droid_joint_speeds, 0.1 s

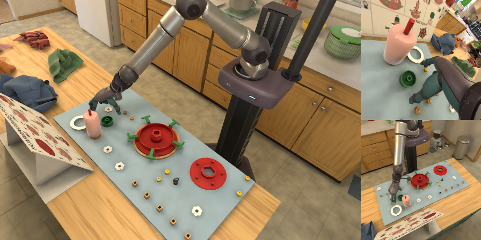R joints 36 59 -4 83 -67 5 79, 546 -402 62, 0 0 -100, 64 -77 0, 96, tips 15 -11 123, 24 105 125, 6 106 125, -10 40 66, -21 39 59. Torso joints 798. Base. Camera 987 322 843, -58 -41 -71, -64 76 9

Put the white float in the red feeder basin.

[0.30, 0.60, 0.88, -1.22, 0.39, 1.02, -0.85, 0.00, 0.000, 0.000, 0.000, 0.000, 0.000, 0.000, 0.000, 0.000, 0.000, 0.000, 0.000, 0.000, 0.000, 0.000, 0.000, 0.001, 0.000, 0.000, 0.00]
